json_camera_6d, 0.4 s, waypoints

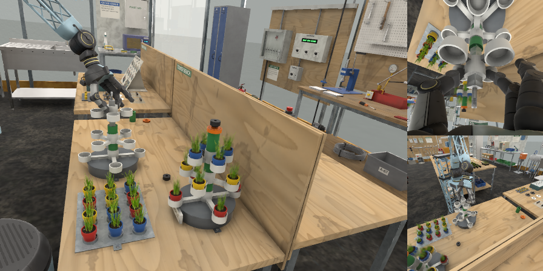R -396 -129 1148, 37 92 15, 40 -30 86, 42, tips 0 -34 175, 30 94 176, 0 32 177, -30 101 174. Camera 1408, 10 -92 -37
{"arm": {"position": [-0.396, -0.129, 1.148], "rotation": [-0.837, 0.261, 0.481, 0.402, -0.302, 0.864], "gripper": 0.042, "thumb": [0.000, -0.034, 0.175], "index": [0.030, 0.094, 0.176], "middle": [0.000, 0.032, 0.177], "ring": [-0.030, 0.101, 0.174]}}

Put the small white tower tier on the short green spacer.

{"arm": {"position": [-0.401, -0.098, 1.161], "rotation": [-0.773, 0.397, 0.495, 0.399, -0.302, 0.866], "gripper": 0.028, "thumb": [0.000, -0.023, 0.173], "index": [0.030, 0.094, 0.176], "middle": [0.000, 0.014, 0.173], "ring": [-0.030, 0.101, 0.174]}}
